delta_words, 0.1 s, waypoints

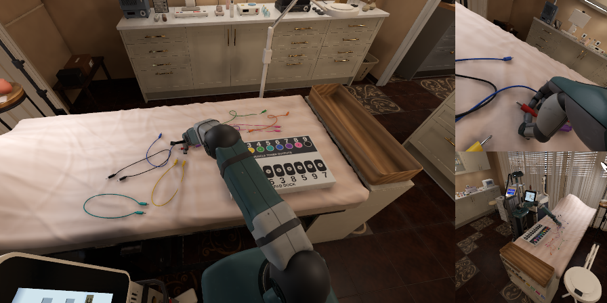R -231 802 716, -26 97 -5, -16 1 99, 6, tips 17 27 106, 19 54 108, 6 44 74. Base. Head -12 49. Camera 798, 0 75 66, 100 0 0

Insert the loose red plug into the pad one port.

R left 1 tipaway 0 close 6t500506499i501496497m500500497 B500500500 E500497
